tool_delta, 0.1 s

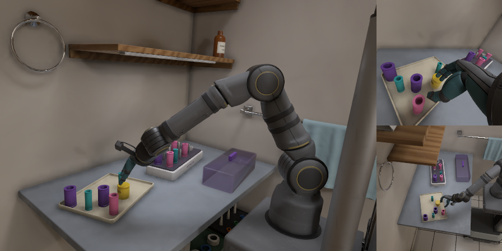R -185 355 731, -49 87 -4, -9 0 100, 40, tips 13 13 104, 18 66 105, 3 65 105. Base. Camera 466, 1 23 97, 100 -6 0

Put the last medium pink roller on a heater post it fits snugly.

R508471520503500495501t500500500i500501500m500500500 B500500500
